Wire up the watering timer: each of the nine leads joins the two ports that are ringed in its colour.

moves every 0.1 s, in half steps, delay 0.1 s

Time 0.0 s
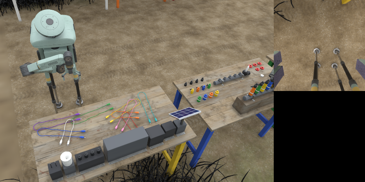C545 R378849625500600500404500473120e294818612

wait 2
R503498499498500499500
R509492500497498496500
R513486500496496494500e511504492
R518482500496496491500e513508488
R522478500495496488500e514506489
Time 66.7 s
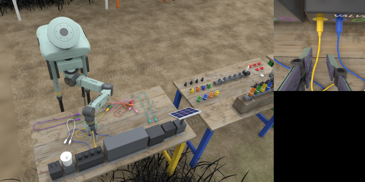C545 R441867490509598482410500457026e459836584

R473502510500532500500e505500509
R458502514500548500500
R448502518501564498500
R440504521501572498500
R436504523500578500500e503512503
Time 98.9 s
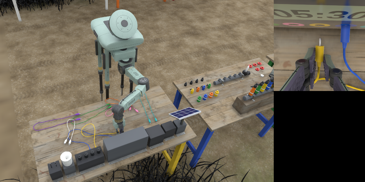C545 R490880506508598483410500456014e533824593

R510500480
R508500484
R507500486
R506500487498498499500
R506500487496498498500
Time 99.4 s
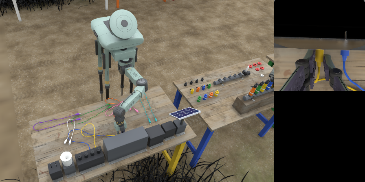C545 R492880501509598482410500456014e530826592

R507500486495500497500e496496498
R507500486e496494500
R509500482495500497500
R511502481495500497500
R512502479
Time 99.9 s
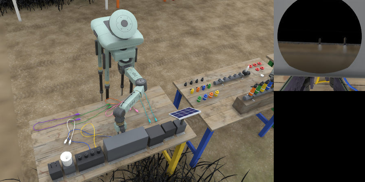C545 R493880499510598481410500456014e529825591

R511502481
hold
R510502483
R505502494496500500500
R501502503
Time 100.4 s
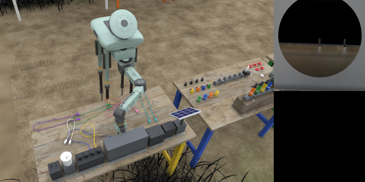C545 R493880499510598482410501456013e527826590

R500500504498500499500
hold
R501500503
hold
R501500503500498500512
hold
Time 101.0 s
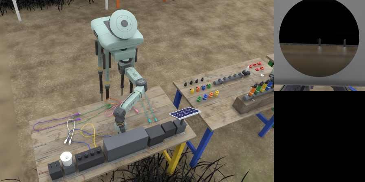C545 R493880499509598480410500456013e529826591

hold
hold
R499498502
R493482510
R488464521502500501500
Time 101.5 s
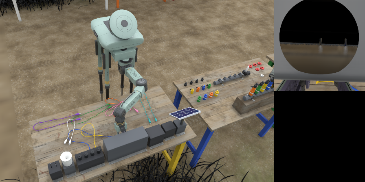C545 R494880499510598480411500455026e529826591

R481454540e513466515
R476452550504500502500e518462522
R478462545
R484474532504500502500
R492488516
